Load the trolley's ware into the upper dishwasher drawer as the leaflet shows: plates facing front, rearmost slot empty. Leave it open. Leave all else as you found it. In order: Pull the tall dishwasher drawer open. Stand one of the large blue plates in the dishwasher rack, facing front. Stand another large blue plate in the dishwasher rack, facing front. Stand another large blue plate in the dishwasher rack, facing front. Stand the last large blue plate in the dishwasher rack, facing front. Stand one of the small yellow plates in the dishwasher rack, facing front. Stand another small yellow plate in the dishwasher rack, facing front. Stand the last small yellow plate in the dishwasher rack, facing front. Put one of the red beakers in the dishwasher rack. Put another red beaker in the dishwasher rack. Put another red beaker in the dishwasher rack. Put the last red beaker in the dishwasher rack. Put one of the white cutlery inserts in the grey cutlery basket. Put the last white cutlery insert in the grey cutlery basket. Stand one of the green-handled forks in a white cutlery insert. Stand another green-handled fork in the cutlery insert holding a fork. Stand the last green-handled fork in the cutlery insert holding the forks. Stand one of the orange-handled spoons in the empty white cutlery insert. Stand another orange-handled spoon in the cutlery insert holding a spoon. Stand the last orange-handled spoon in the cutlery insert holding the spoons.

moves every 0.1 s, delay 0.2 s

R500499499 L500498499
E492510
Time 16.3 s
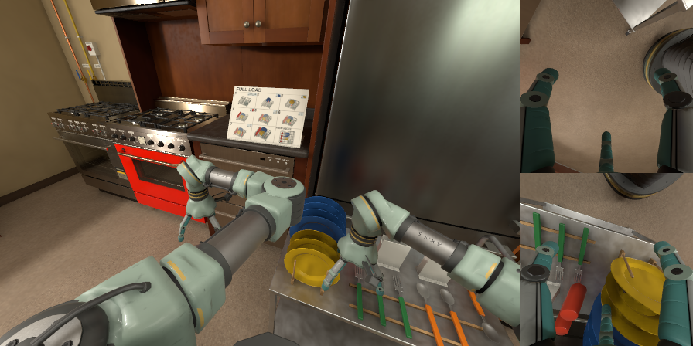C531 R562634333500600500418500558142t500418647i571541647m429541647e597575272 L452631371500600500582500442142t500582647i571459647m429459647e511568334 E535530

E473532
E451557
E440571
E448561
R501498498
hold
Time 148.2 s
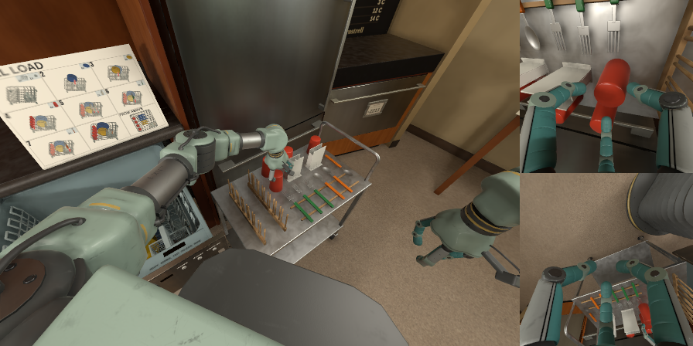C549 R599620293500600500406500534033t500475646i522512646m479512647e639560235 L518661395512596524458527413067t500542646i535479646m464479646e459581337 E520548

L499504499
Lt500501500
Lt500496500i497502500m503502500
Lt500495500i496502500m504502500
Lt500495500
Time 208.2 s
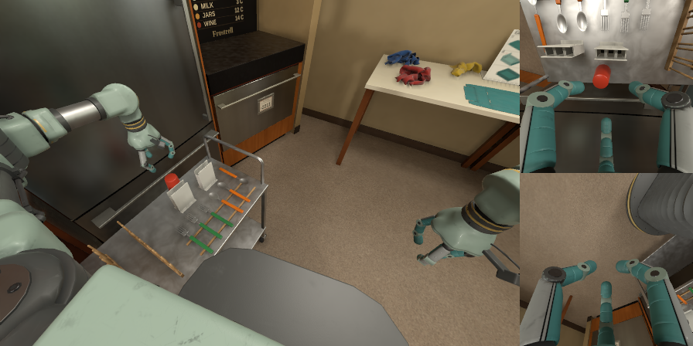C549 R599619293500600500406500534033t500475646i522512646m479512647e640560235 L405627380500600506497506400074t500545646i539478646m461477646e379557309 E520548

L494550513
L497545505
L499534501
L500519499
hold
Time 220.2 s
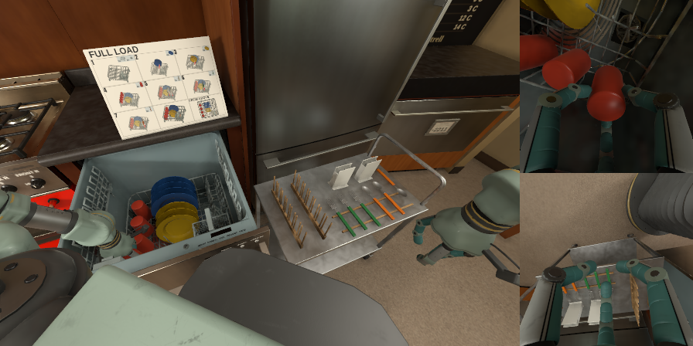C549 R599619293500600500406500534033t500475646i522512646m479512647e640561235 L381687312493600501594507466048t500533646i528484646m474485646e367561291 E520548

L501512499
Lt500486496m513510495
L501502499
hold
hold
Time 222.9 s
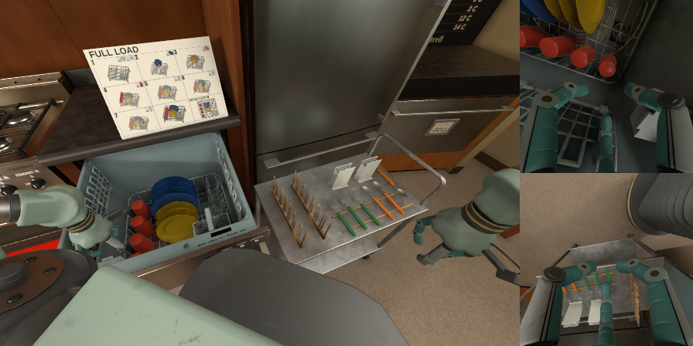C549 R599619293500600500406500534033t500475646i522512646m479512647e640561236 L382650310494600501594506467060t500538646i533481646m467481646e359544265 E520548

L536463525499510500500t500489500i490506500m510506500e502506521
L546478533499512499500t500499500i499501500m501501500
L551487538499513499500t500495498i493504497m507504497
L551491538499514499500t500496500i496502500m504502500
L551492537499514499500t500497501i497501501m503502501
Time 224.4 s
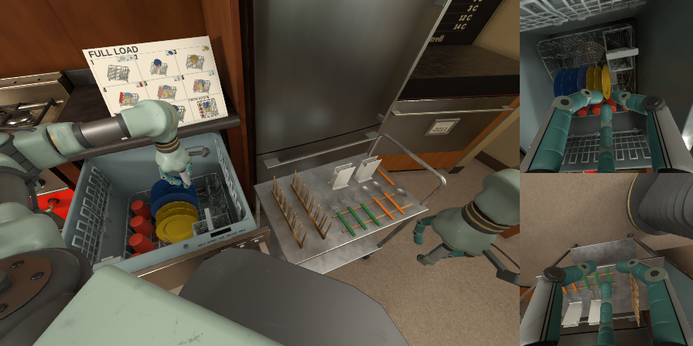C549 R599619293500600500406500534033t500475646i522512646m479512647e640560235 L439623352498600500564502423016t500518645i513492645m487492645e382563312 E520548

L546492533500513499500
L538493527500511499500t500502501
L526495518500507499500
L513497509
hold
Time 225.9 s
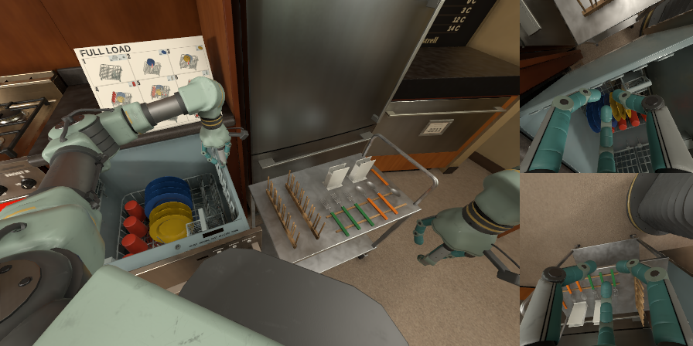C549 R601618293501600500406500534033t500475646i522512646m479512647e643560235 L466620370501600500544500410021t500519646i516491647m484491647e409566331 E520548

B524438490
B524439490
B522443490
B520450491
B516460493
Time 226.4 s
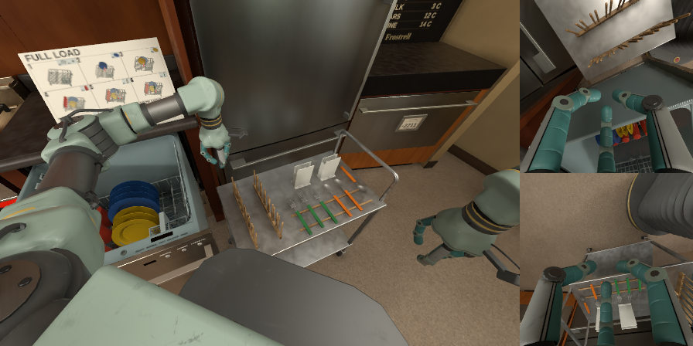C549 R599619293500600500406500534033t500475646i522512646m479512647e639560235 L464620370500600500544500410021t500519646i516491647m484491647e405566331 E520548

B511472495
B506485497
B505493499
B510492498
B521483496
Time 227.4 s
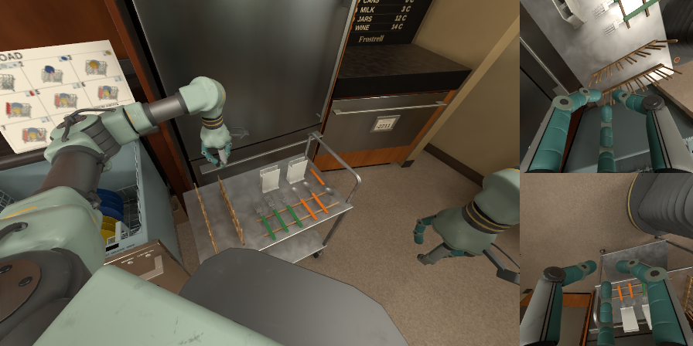C548 R601619294500600500406500534033t500475646i522512646m479512647e642561236 L466620371500600500544500410021t500519646i516491647m484491647e409567332 E520548

B547460489
B542464491
B534470492
B525479494
B514488496
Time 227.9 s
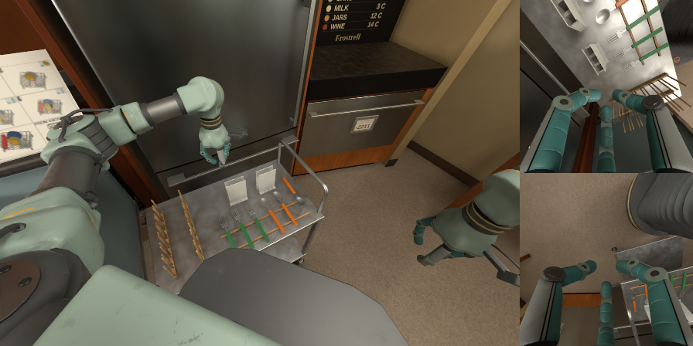C549 R599619292500600500406500534033t500475646i522512646m479512647e639560234 L464620370500600500544500410021t500519646i516491647m484491647e405566330 E520548

hold
hold
hold
hold
hold
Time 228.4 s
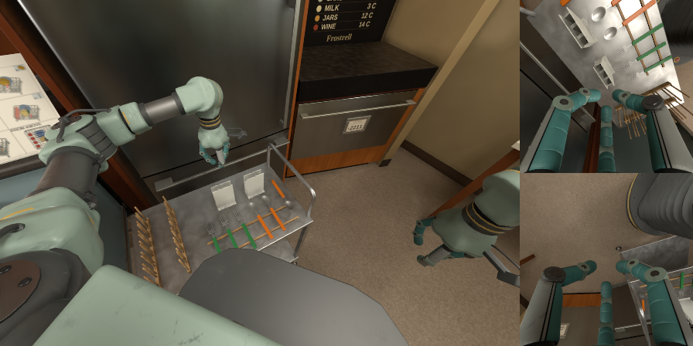C549 R598619292500600500406500534033t500475646i522512646m479512647e639560235 L463619370500600500544500410021t500519646i516491647m484491647e404566330 E520548

hold
hold
hold
hold
hold
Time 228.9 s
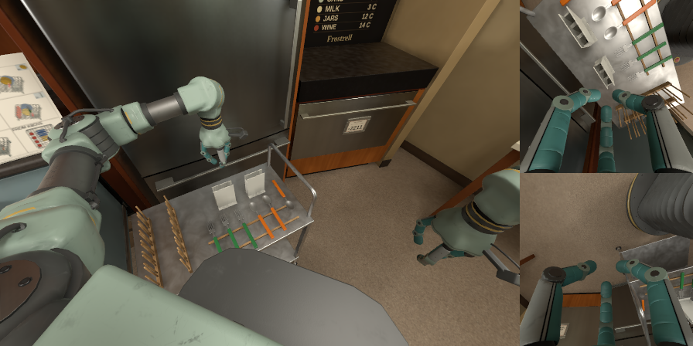C549 R599619293500600500406500534033t500475646i522512646m479512647e639560235 L464620370500600500544500410021t500519646i516491647m484491647e406566331 E520548

hold
hold
L498515499
L495532499500499500500
L494551499
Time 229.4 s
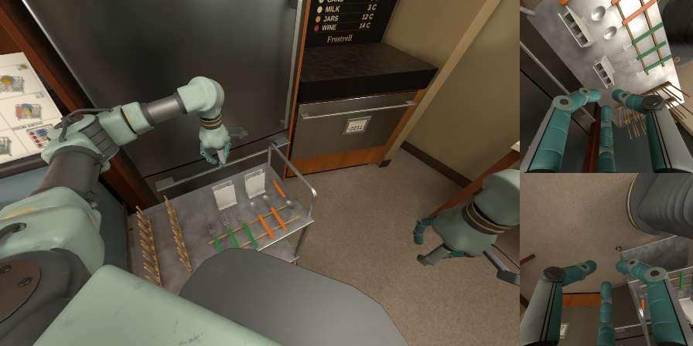C549 R599619293500600500406500534033t500475646i522512646m479512647e640560235 L464620370500600500544500410021t500519646i516491647m484491647e406566331 E520548

L495556500
L497552499
L498540499
L499523499
hold
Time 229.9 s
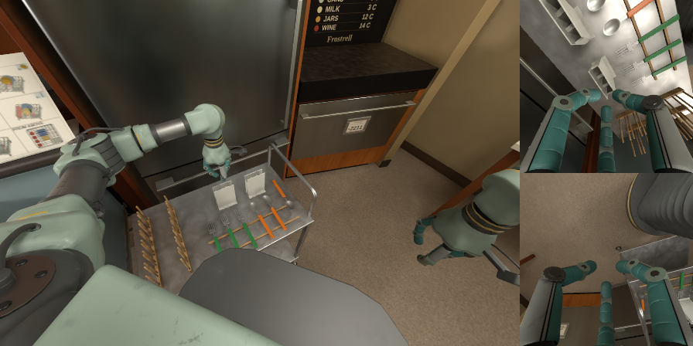C549 R599619293500600500406500534033t500475646i522512646m479512647e640560235 L462640370500600499545500411021t500519646i516491647m484491647e406577328 E520548

hold
hold
L500510499
L500521499
L500527498
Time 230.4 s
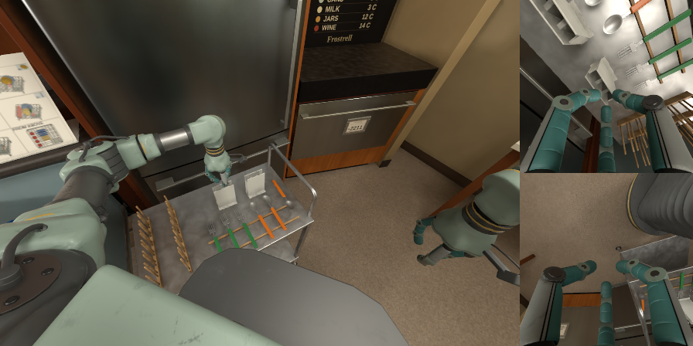C549 R599619293500600500406500534033t500475646i522512646m479512647e640560235 L462646371500600500545500411021t500519646i516491647m484491647e407581327 E520548

L499523499
L499518499
L499515499
L500509499
hold
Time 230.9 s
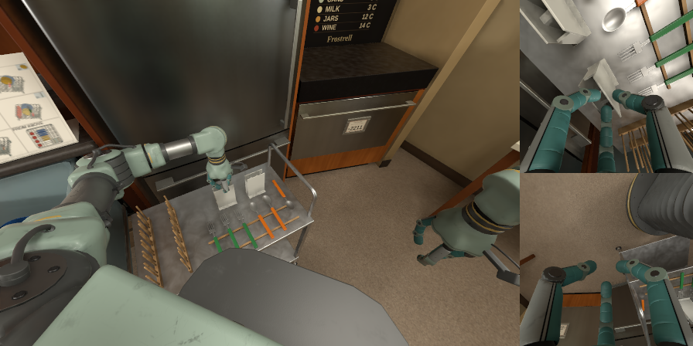C549 R599619293500600500406500534033t500475646i522512646m479512647e640560235 L462656370500600500545500411021t500519646i516491647m484491647e408586326 E520548

hold
Lt500496500i499500500m504502500
Lt500495500m505503500
Lt500495500
Lt500495500m501501499
Lt500495500m500500499
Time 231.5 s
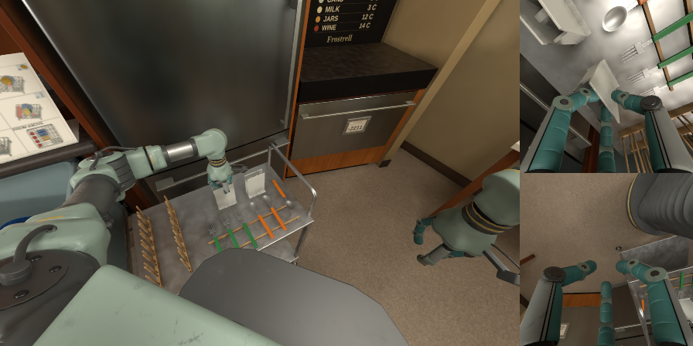C549 R599619293500600500406500534033t500475646i522512646m479512647e640560235 L462658371500600500545500411018t500516647i516491647m485492647e409587326 E520548

Lt500495500
Lt500495500
Lt500495500
Lt500499499i498501499m502501499
Lt500496497i492505496m508505496
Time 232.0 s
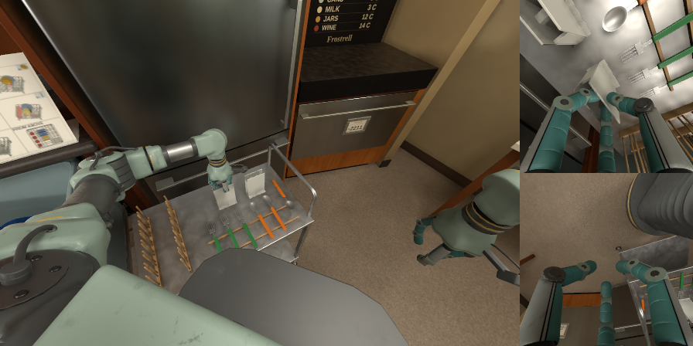C549 R599619293500600500406500534033t500475646i522512646m479512647e640560235 L462658371500600500545500411012t500509647i515491647m486492647e409587326 E520548

Lt500491494i486509492m514509492
Lt500488493i484510491m517511490
L500497499i488508493m512510492
L500488499t500487493i493508495m508509494
L500476499m507510495
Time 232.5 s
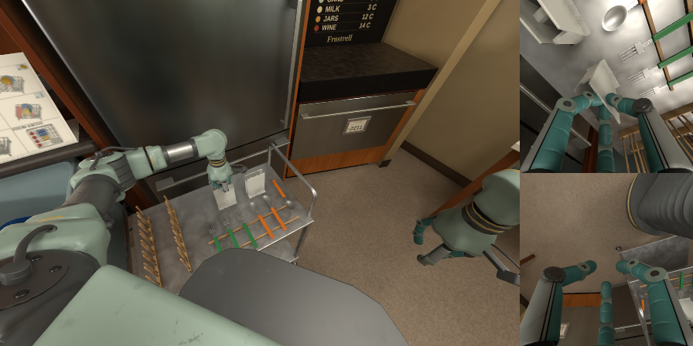C549 R599619293500600500406500534033t500475646i522512646m479512647e640560235 L462658370500600500545500411002t500507646i508493644m493493644e409587326 E520548

L500460499t500488493i494509495
L500448499
L500440500i495510496m506511494
L500440499e498472508
L500448499
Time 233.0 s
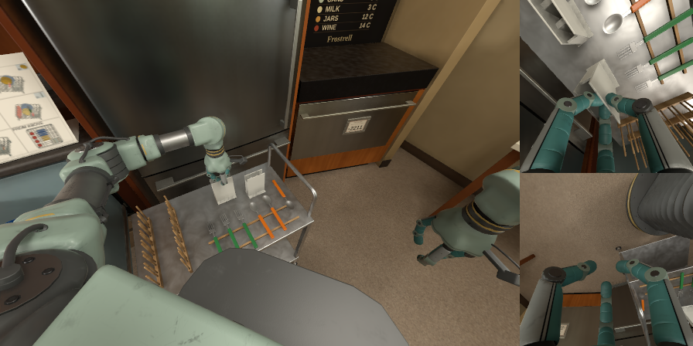C549 R599619293500600500406500534033t500475646i522512646m479512647e640560235 L462644370500600500545500411002t500507646i508493644m493493645e406581327 E520548

L500460499
L500476499i496510495m505511494
hold
hold
Lt500486492i497509496m504512495
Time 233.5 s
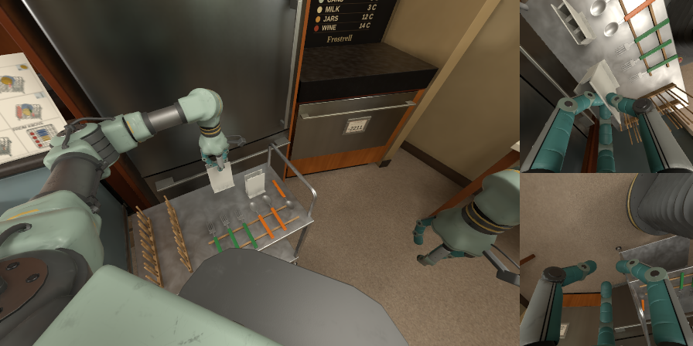C549 R599619293500600500406500534033t500475646i522512646m479512647e640560235 L462626370500600500545500411002t500508646i508494644m493494644e405570329 E520548

hold
hold
Li498510497m503512495
hold
L499499499
hold
hold
Lt500485491i499510496
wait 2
L486491492500496500500
L472484484500493500500
L456476477500489500500
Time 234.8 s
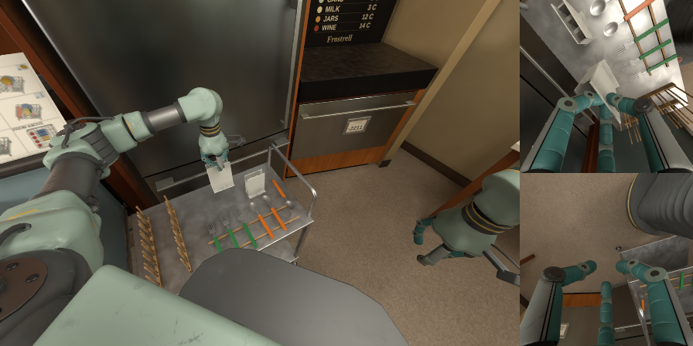C549 R599619293500600500406500534033t500475646i522512646m479512647e640560235 L462626370500600500545500411002t500508646i508494644m493495645e405570329 E520548

L450473473500488500500
L446471471500486500500
L446471471499486499500
L447471471499486499500
L447472471499487500500
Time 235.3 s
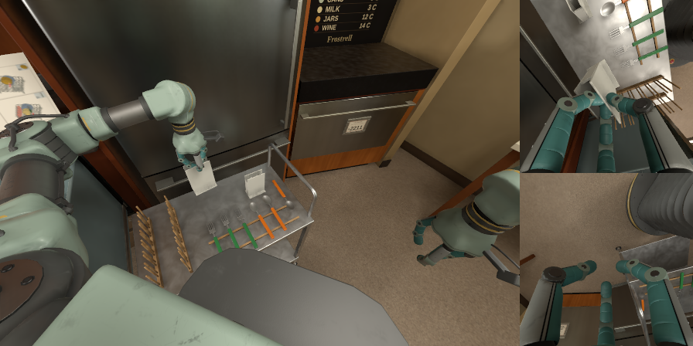C549 R599619293500600500406500534033t500475646i522512646m479512647e640560235 L445617361500600500558500419002t500508646i508494644m493495645e388562319 E520548

L446473471500486500500
L446474470500485500500
L445476470500483500500
L444479469499482500500
L443483469499480500500
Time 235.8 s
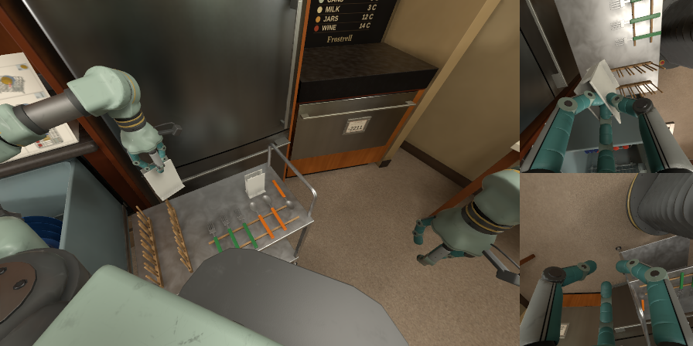C549 R599619293500600500406500534033t500475646i522512646m479512647e640561235 L421605349501600500575499434002t500508646i508494644m493495644e371554298 E520548

L444486469499479500500t500484490i499510497
L445490469500478500500
L447492470500477500500
L448494471500477500500e492492454
L449495471499477500500e495493458
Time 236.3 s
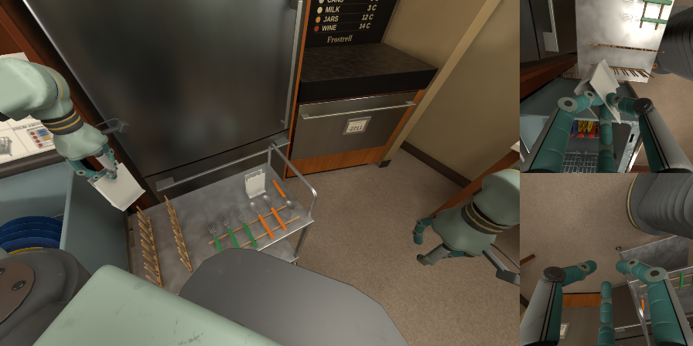C549 R599619293500600500406500534033t500475646i522512646m479512647e640561235 L396598335502600500591498459002t500508646i509494644m493495644e361548274 E520548

L449496471499477500500e497495461
L449496471500476500500e498496461
L449496471500476500500
L450497471500477500500
L449502471500477500500
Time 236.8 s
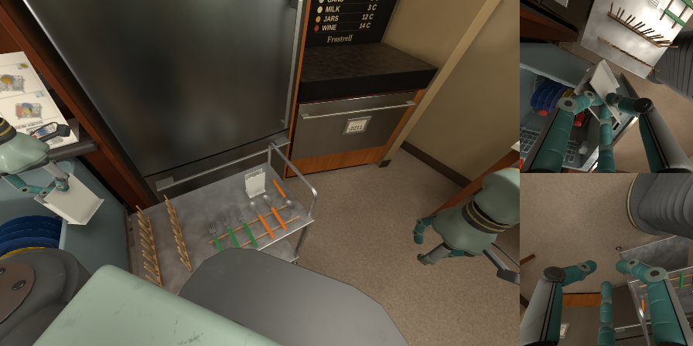C549 R599619293500600500406500534033t500475646i522512646m479512647e640560236 L372596323502600500600498495002t500508646i509494644m493495644e358544254 E520548

L449507472500477500500e502503476
L449516472500477500500e502509478
L452526473500479500500e501517483
L462539478500484500500e500521489
L475551485500489500500e499525495
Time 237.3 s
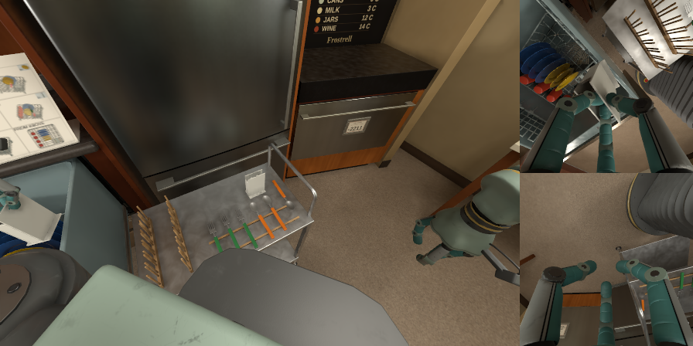C548 R599619293500600500406500534033t500475646i522512646m479512647e640561236 L349599311503600501595497531002t500508646i509494644m493495644e359544241 E520548

Re500501500 L488559492e500530499
L496560496m502511496e500529502
L500552499e501526502
L501541499500500501500e501520503
L500522499
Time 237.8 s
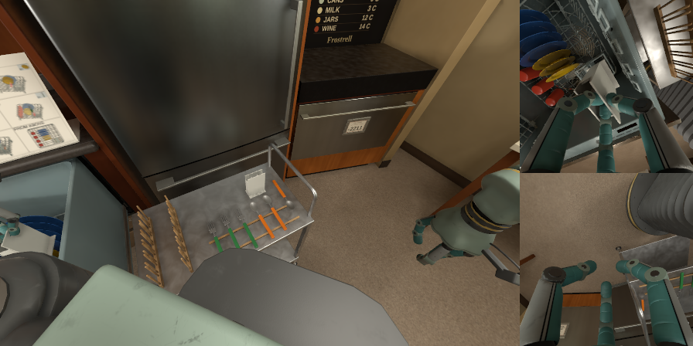C548 R599619294500600500406500534033t500475646i522512646m479512647e640561236 L338622305504600501589496546002t500508646i509494644m493494644e359556238 E520548

L501509499
L501501499
hold
hold
hold
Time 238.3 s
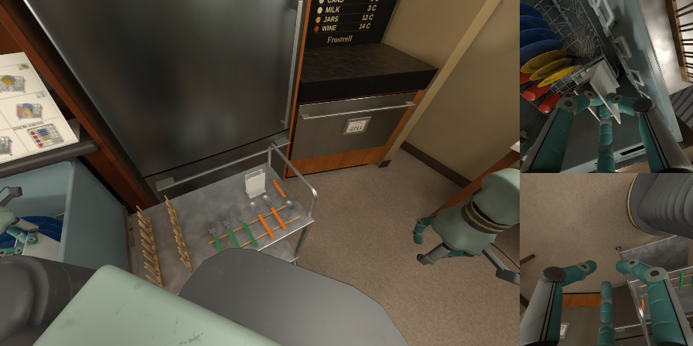C549 R599619293500600500406500534033t500475646i522512646m479512647e640561236 L338634305503600501589497546002t500508646i509494644m493494645e359561239 E520548

hold
hold
L501497499
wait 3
L501511495501500501500
L503524492502499503500e503514491
L504533490502499503500e504519490
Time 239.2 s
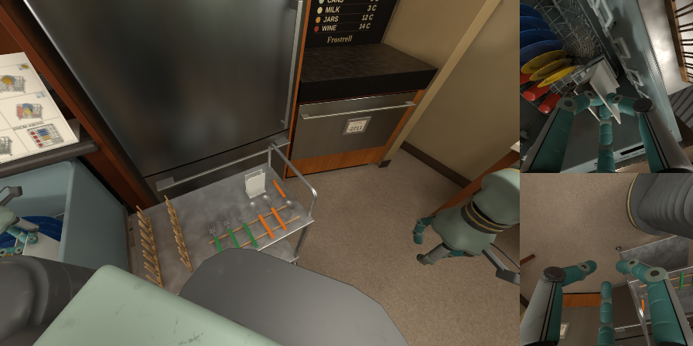C549 R599619293500600500406500534033t500475646i522512646m479512647e640561236 L338633305503600501589497546002t500508646i509494644m493494645e359561239 E520548

L503532491503499503500e505521489
L502530492503500503500e505519491
L501529492504500503500e506520489
L501526493505500503500e506520490
L500524493505500503500e507519488
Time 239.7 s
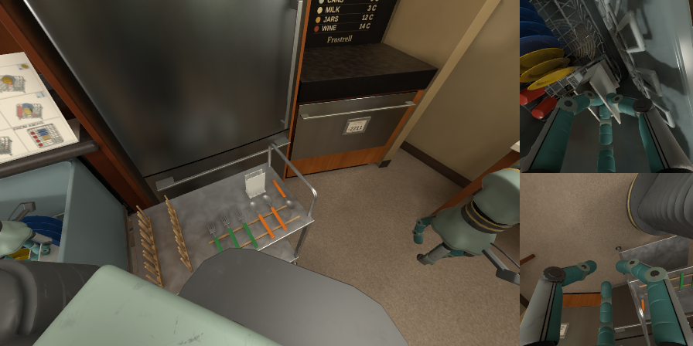C548 R599619294500600500406500534033t500475646i522512646m479512647e640561236 L339648302498600505588499547002t500508646i509494644m493494645e361568235 E520548

L500518495e506516492
L500513496502500501500e504511496
L501507496
L502504496499500500500
L500504499496500498500
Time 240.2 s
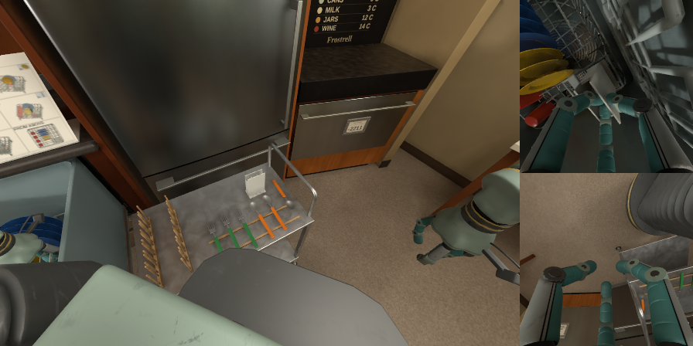C548 R599619294500600500406500534033t500475646i522512646m479512647e640561236 L339657300495599510588499547002t500508646i509494644m493494645e364576231 E520548

L498507504494500497500
L495515508493500496500
L495523508494500497500
L496532505496500498500e502518526
L498538502e506526518
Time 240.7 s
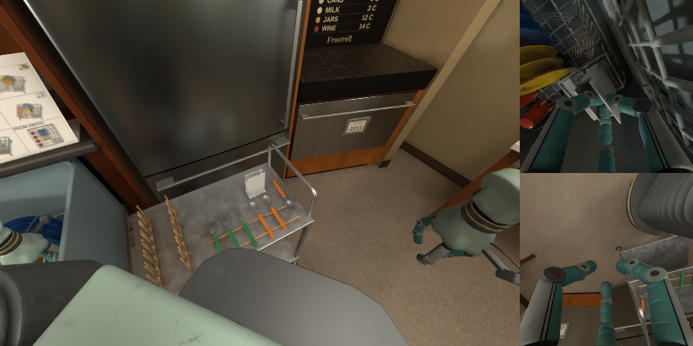C548 R599619294500600500406500534033t500475646i522512646m479512647e640561236 L338662301499600503588499547002t500508646i509494644m493494645e362576237 E520548

L500541500e512537512
L501540499500500501500e516543509
L501531499e517539506
L501523499e514530505
L501514499500500501500e510520504
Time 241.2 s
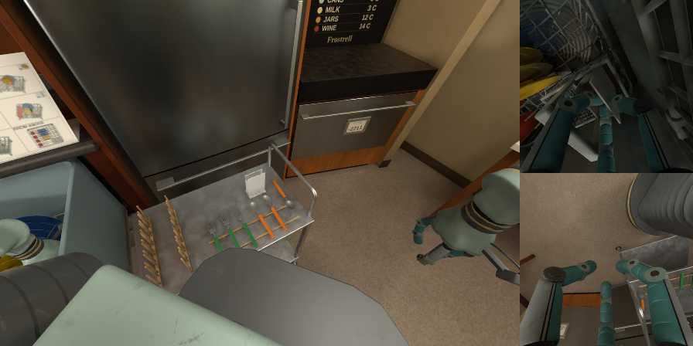C548 R599619293500600500406500534033t500475646i522512646m479512647e640561236 L337680302500600500588500547002t500508646i509494644m493494645e366589245 E520548

L501511499e508516504
Le505510503
hold
L500499499
hold
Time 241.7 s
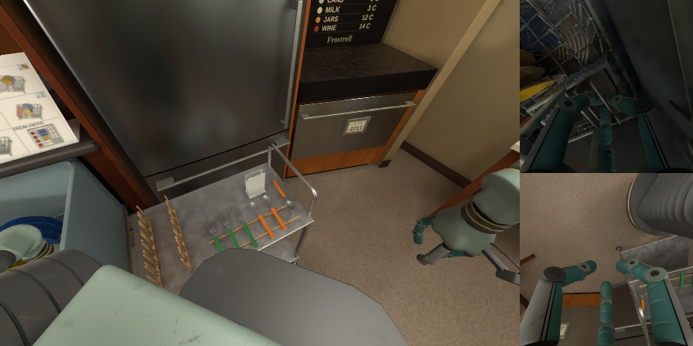C549 R599619293500600500406500534033t500475646i522512646m479512647e640561236 L337686302499600500588501547002t500508646i508494644m493494645e371599247 E520548

hold
Lt500492496i499504499m502505498
Lt500501500i499500500m501500500
Lt500502500i501499500m499499500
Lt500503500i503499500m497499500
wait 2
Li504500501m497500501
Lm496500501
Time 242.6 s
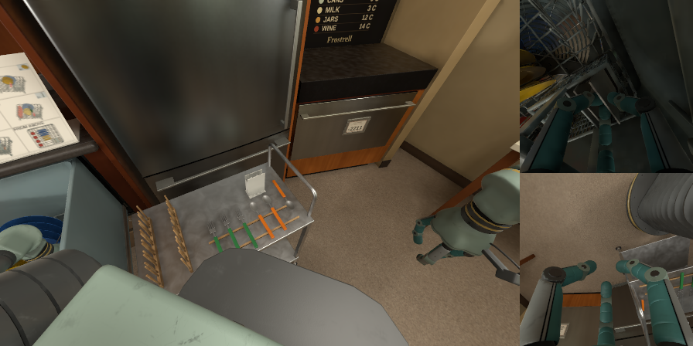C548 R599619293500600500406500534033t500475646i522512646m479512647e640561236 L337686302499600500588501547006t500511646i509493644m493493644e371599247 E520548

L501492499e499500498
L501478499i505500501m495500501e499498492
L500462499e495489487
L500450498i501500500m500501500e490478484
L501443498t500503500i498501500m501500500e485468485
L502438497i498500501m500500501e484462485
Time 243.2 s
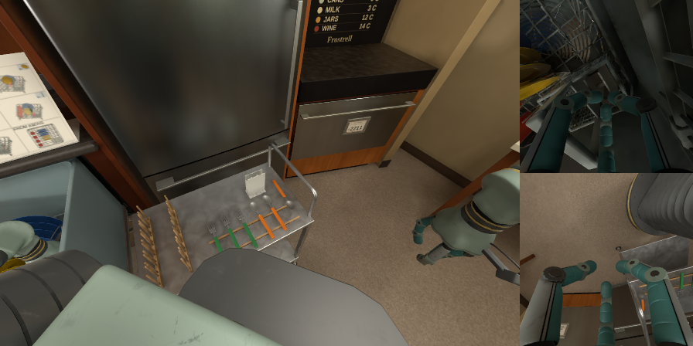C549 R599619293500600500406500534033t500475646i522512646m479512647e640561236 L338678302499600500588501547011t500511646i513493645m488493645e371598244 E520548

L502436496t500503500i500500501m499499501e484457486
L502434496e486456488
L504435498500501499500i501500501m499500501e488458491
L507435500500503499500e491463493
L514440504500508500500t500504501i504498501m496498501e492466498
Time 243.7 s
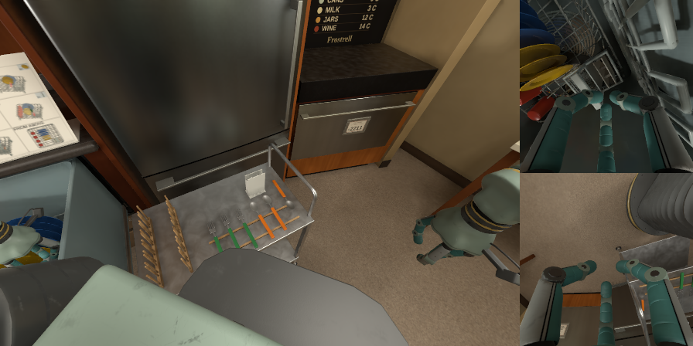C548 R599619294500600500406500534033t500475646i522512646m479512647e640561236 L338651301499600500588501547013t500515646i512493646m488492646e364581236 E520548

L522445511500513500500m496498500e493470504
L530457516499518500500e494477510
L534468520499521499500e495484515
L536480521499523500500t500501500e496491517
L536486522500523500500
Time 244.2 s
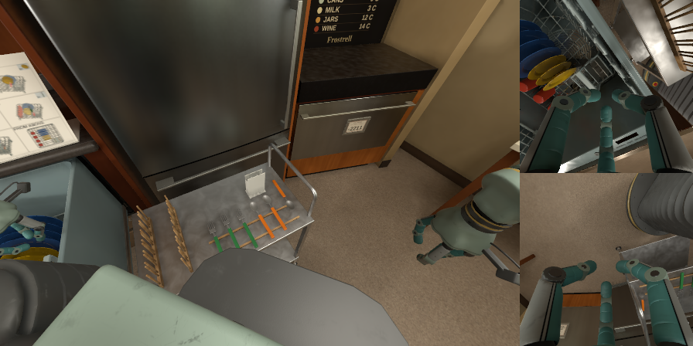C548 R599619294500600500406500534033t500475646i522512646m479512647e640561236 L346627305499600500595501531021t500518647i516491647m484491647e361566235 E520548

L538491523500523500500
L540492524500522499500e497496527
L545494526500522499500e497496530
L549495528500522499500e498495536
L553497529500521500500e499493541
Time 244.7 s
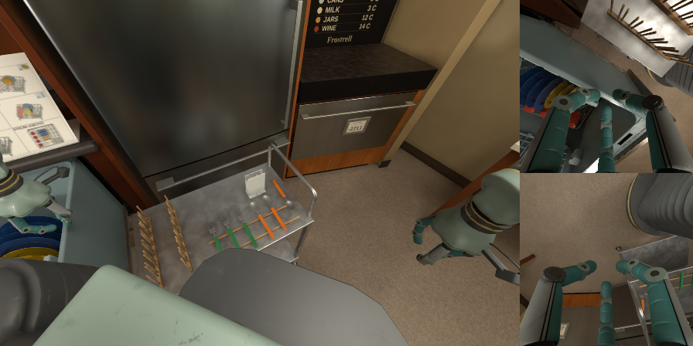C548 R599619293500600500406500534033t500475646i522512646m479512647e640561236 L363622316499600500600501496022t500519647i516491647m483490647e359563244 E520548

L555498530500519500500e502493548
L556500530500516500500e504491551
L557502530501513499500e507489553
L557504529501512499500e511488556
L557504529501511499500
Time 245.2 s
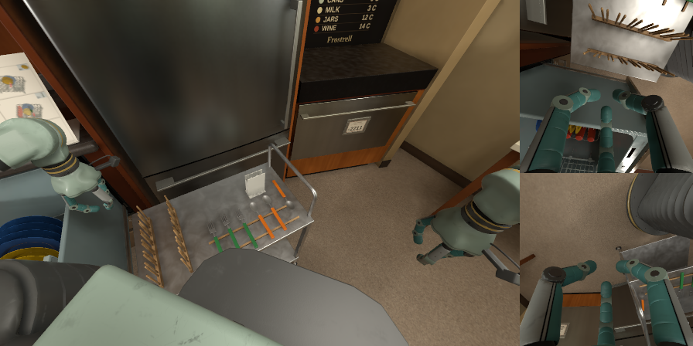C549 R599619293500600500406500534033t500475646i522512646m479512647e640561236 L387621329499600500594501467022t500519647i516491647m483490647e359560263 E520548

L557503529500511500500
L557503529500511500500
L557503529500511500500
L557503529501511499500
L557503529501512499500
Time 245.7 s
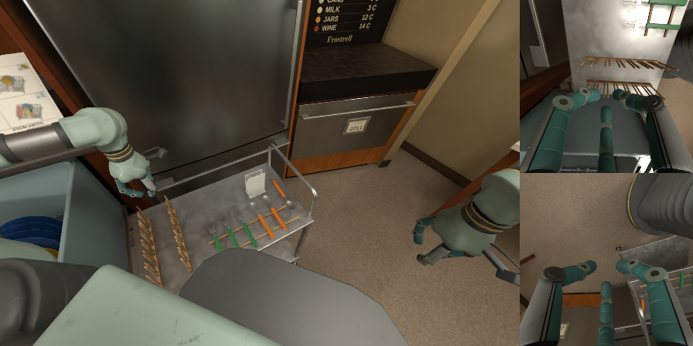C549 R599619293500600500406500534033t500475646i522512646m479512647e640561235 L413624343499600500587501451022t500519647i516491647m483490647e366554288 E520548

L557503530500512499500
L557504530500512500500
L557504529500511500500e547493549
L557503529501511500500e551495546
L556503529501511499500e553497542
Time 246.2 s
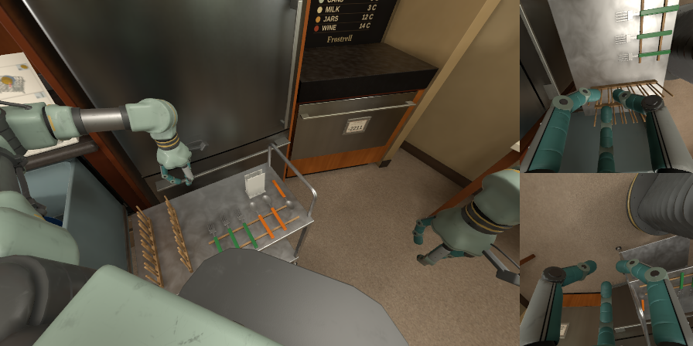C549 R599619293500600500406500534033t500475646i522512646m479512647e640561235 L438626356499600499577500436022t500519647i516491647m483490647e382550313 E520548

L557504529501511499500
L556504529500511499500
L557503529501512500500
L556503529501512500500
L556504529501512500500
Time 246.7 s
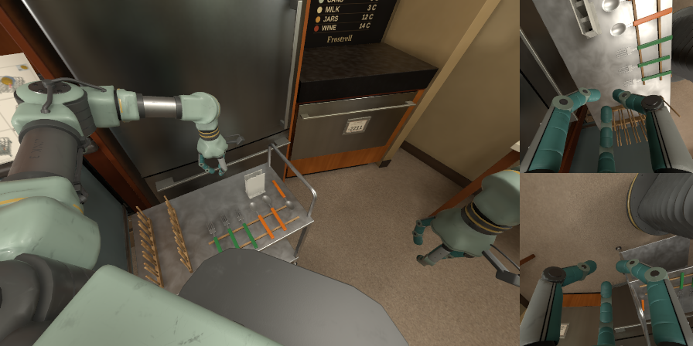C549 R599619293500600500406500534033t500475646i522512646m479512647e640561235 L464629370500600499564500424022t500519647i516491647m483490647e405549331 E520548

L556506529500511499500
L552514527500510499500
L543528523501509500500
L530537516501506500500
L515538508
